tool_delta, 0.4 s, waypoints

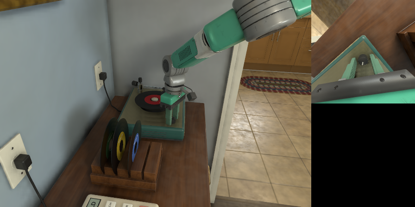R 70 489 742, 0 100 0, -56 0 -83, 40. Base. Camera 565, 1 49 87, 100 -1 0

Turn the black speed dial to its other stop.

R500501476500500499515 B500500500
